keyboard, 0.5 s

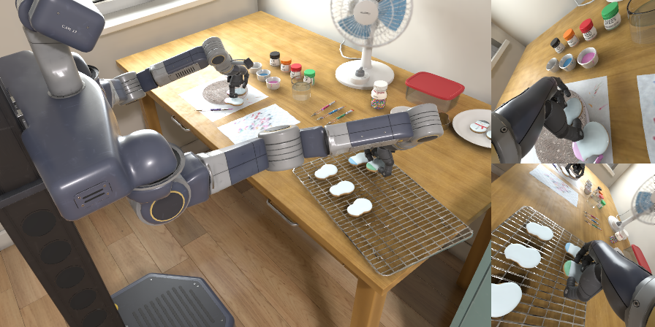R 285 728 821, 0 100 0, -30 0 95, 19, tips 16 23 107, 17 70 108, 6 45 65, -10 42 57, -22 41 52. L -75 764 1305, -1 100 -1, -43 -1 -90, 34, tips 15 -13 109, 15 -80 110, 6 -44 74, -10 -40 66, -22 -39 59. Camera 778, -5 64 77, 100 7 0

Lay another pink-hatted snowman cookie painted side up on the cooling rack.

R> x3 thumb 1 -2 0 index -1 1 0 L> f2 x8 thumb 1 -5 -3 index 1 6 -2
